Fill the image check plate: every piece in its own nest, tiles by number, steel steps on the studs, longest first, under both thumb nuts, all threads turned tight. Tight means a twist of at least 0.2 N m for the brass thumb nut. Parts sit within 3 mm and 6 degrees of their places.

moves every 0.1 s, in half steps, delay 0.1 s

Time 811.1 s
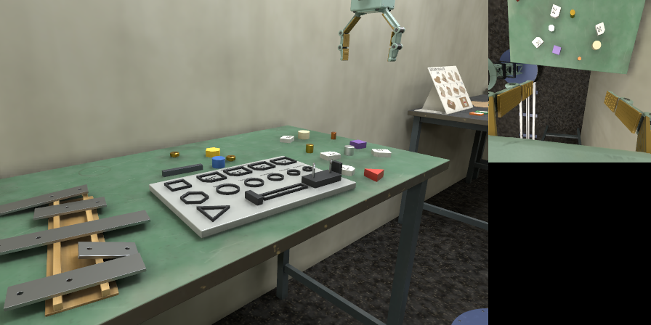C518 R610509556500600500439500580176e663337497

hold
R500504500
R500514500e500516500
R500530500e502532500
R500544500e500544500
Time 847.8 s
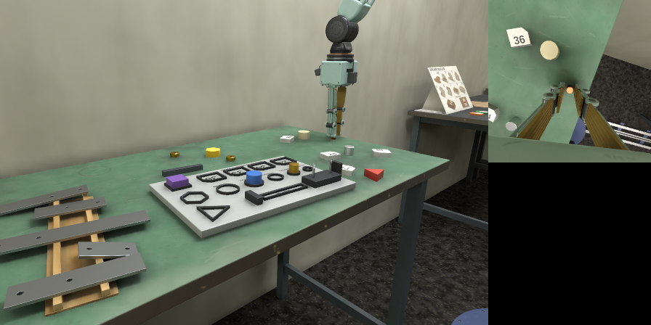C518 R585569549500600500566500575021e635386506

hold
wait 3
R498488498
R497468493
R489450476
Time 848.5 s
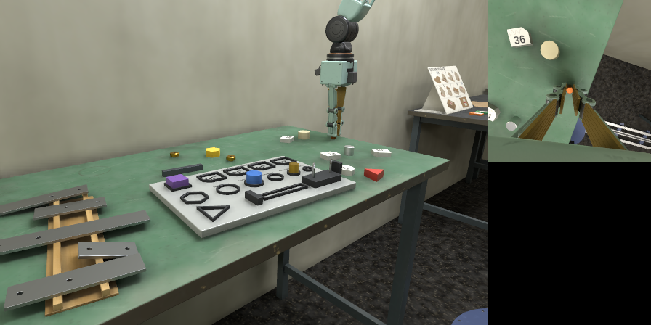C518 R585568548500600500566500575017e636386505

R479442453
R470450426
R460468404
R453486391
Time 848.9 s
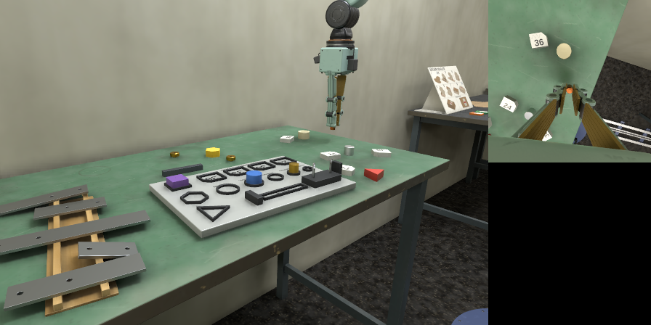C518 R581557539500600501566499575017e638379495

R452494383
R451496379
R449500379
R449502379
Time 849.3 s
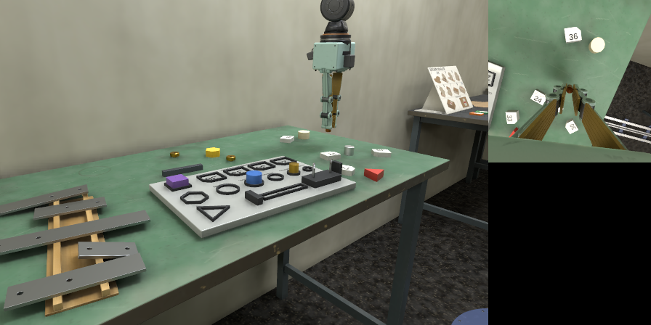C518 R571555514501600502566498575017e633376480

R449502379
R449500379
R448500377
R450500377
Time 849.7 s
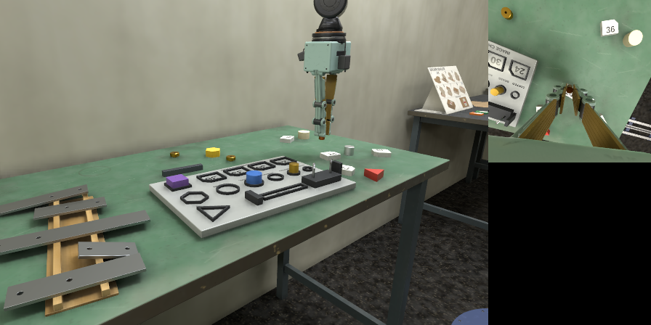C518 R560555489501600502566498575017e627376465

R451502379
R452502387
R456502398
R464506419
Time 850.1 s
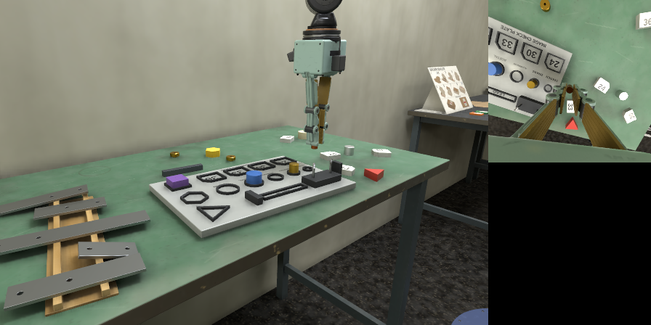C518 R549555463501600502566498575017e621378450

R476514446
R487522472
R494526489
R497522496
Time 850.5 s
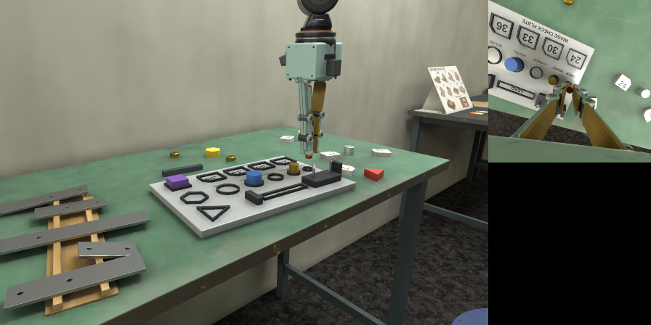C518 R544557450501600501566498575017e617380443

R500514498
R500506500
hold
hold
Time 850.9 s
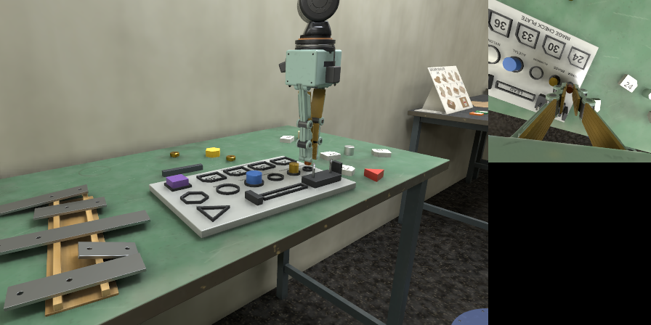C518 R543560450500600500566500575017e615382443

hold
R502502500
R502504500
R502506500
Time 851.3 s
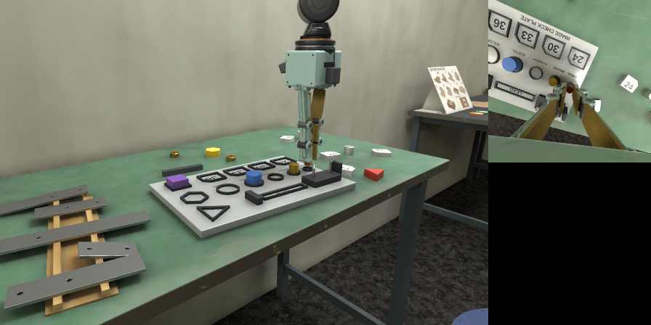C518 R543561450500600500566500575017e614382443

R500508500
R500510500
R500510500
R500510500
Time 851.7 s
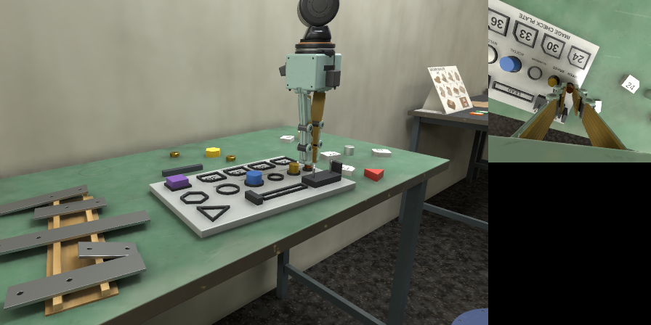C518 R544563450500600500566500575017e613383444

R500506500
R500504500
hold
hold
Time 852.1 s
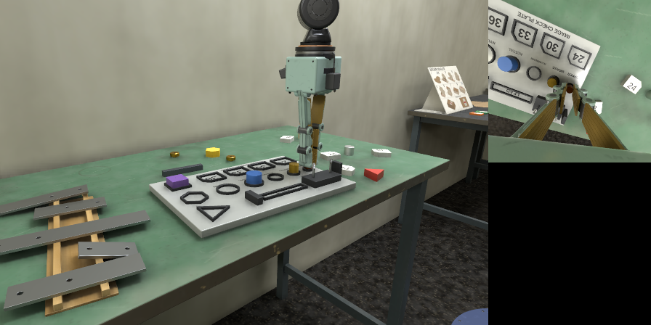C518 R543564450500600500566500575017e612384444

R500500500500500500517
hold
hold
hold
hold
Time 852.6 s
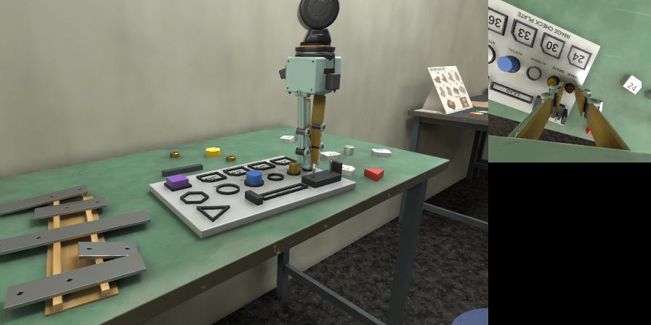C518 R543564450500600500566500575034e612384444

hold
R500496500
R500488500
R503474504
R510462512
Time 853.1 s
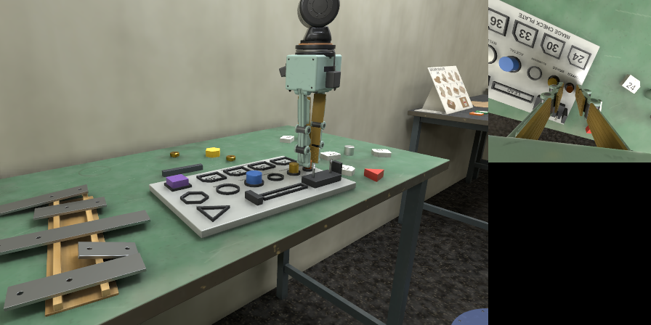C518 R544562450500600500566500575034e613383444

R524462528
R540472549
R556486569
R568492583
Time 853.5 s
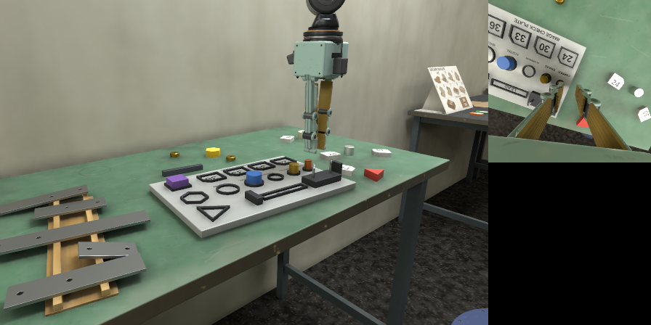C518 R550556458500600500566500575034e620378447

R576496590
R579500593
R579500595
R579500595
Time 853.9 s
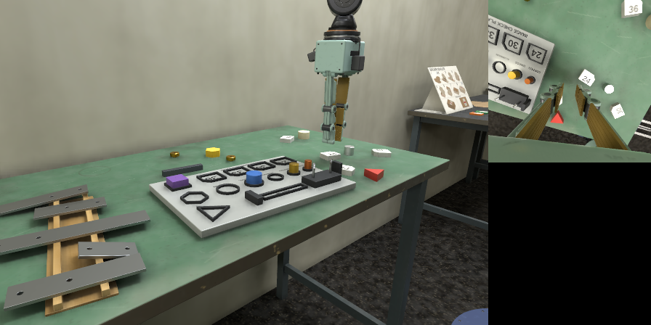C518 R566555477499600499566502575034e629373458

R574500590
R566500579
R550504560
R534508538
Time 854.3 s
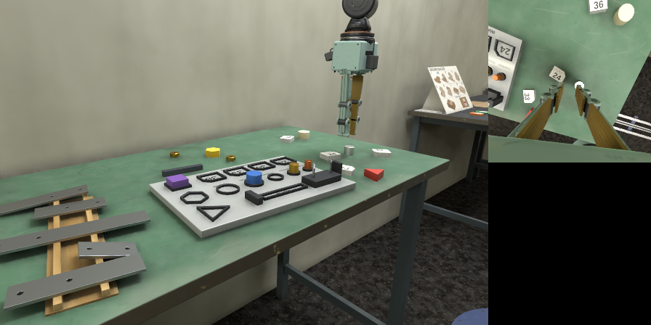C518 R581555495499600498566502575034e638370470

R516514519
R506520509
R503520504
R500514502
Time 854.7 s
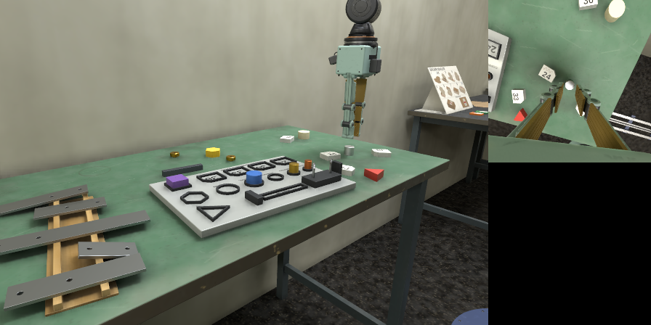C518 R585558499500600499566501575034e638371474

hold
hold
hold
hold
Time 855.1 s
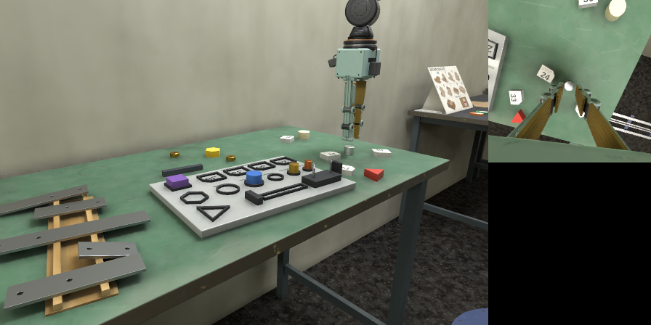C518 R585559499500600500566500575034e637372474

R500500500500500500510
hold
hold
hold
R500502500
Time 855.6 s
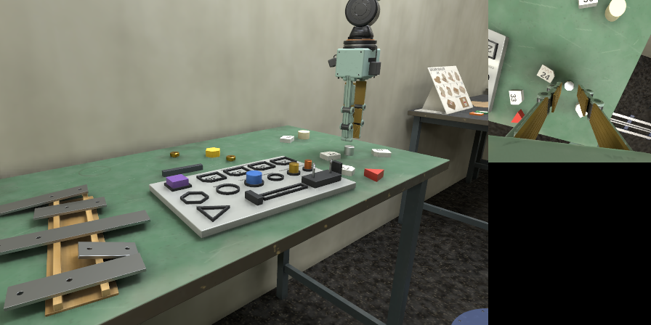C518 R585559499500600500566500575044e637372474

R498506500
R498514500
R498526498
R500538498
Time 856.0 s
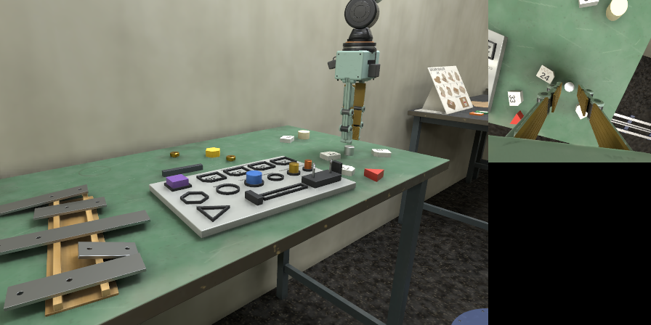C518 R584561499500600500566500575044e636373475

R500536500
R500526500
R502514500
R500508500
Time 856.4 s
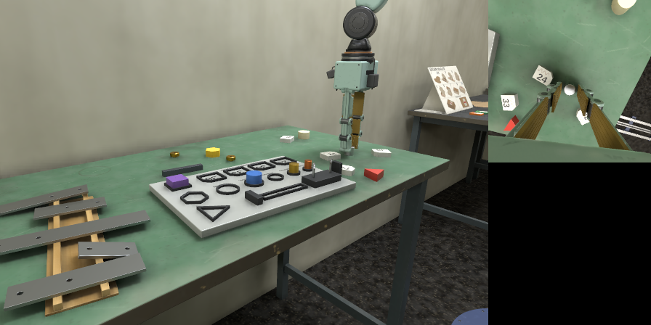C518 R584568499500600500566500575044e630377477

hold
hold
R500500500500500500473
hold
hold
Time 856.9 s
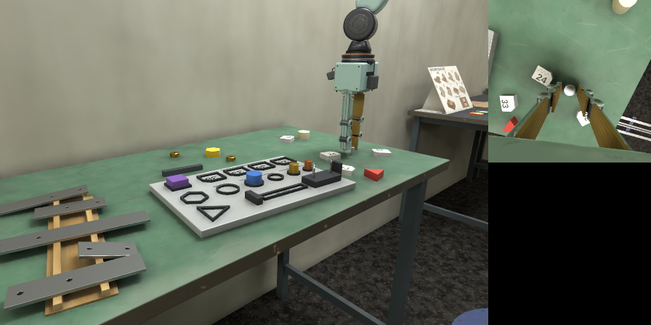C518 R584569499500600500566500575044e630377477

hold
hold
hold
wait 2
R498488498
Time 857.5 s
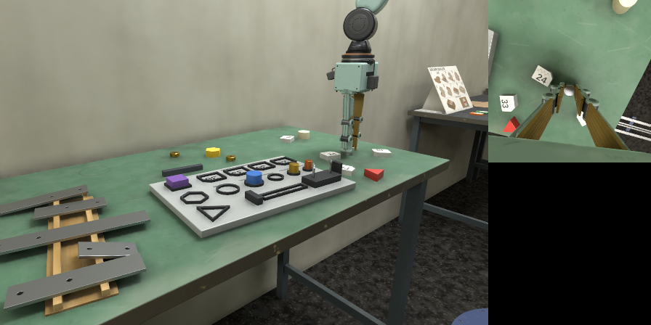C518 R584569499500600500566500575029e630377477

R495470495
R485452483
R467438465
R445440447
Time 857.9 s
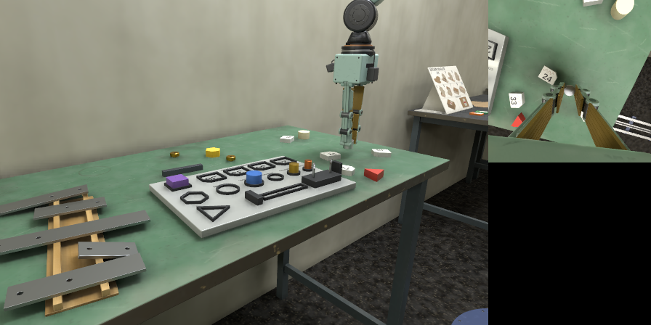C518 R582561497500600500566500575029e633374474

R428456430
R417476418
R414488410
R411496407
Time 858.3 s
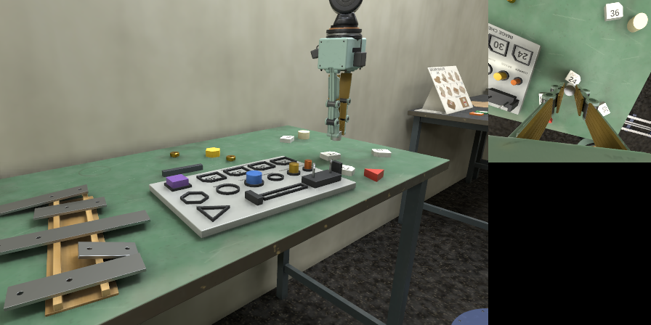C518 R567552481502600502566498575029e632372462

R409500407
R409502407
R409502407
R409502407
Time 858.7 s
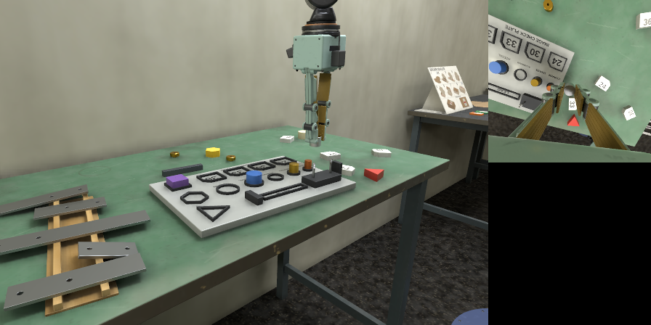C518 R548552462502600502566498575029e623376450

R407502408
R414504412
R424504423
R442512442
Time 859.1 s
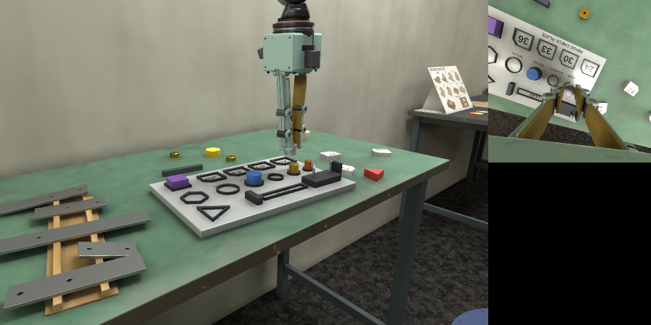C518 R529552443502600502566497575029e613384440

R460528463
R478540478
R490536490
R497526496
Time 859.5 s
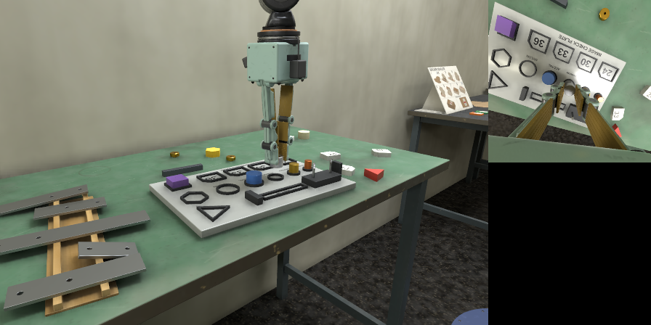C518 R522558435501600501566499575029e606390435

R498516500
R500508500
R500502500
hold
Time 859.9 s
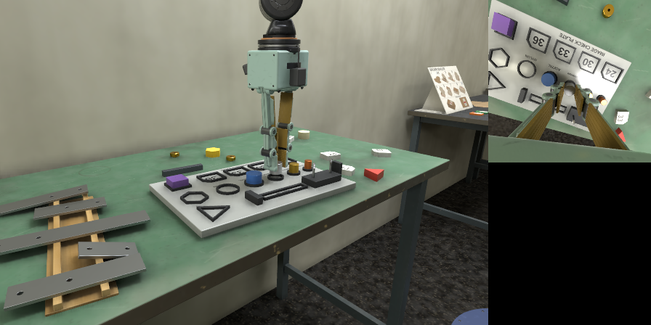C518 R522561435500600500566500575029e604392435

hold
R500502500
R500504500
R500506500
R500508500
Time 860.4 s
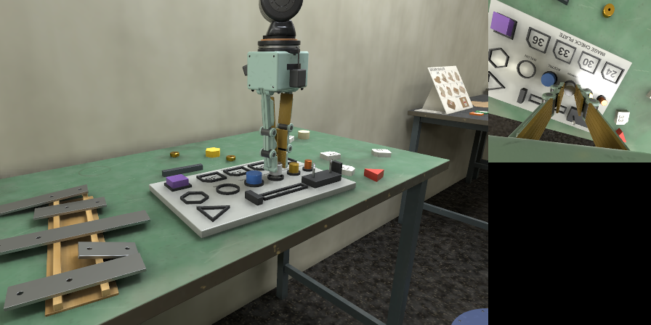C518 R521561435500600500566500575029e604392435

R500510500
R500510500
R500508500
R500508500
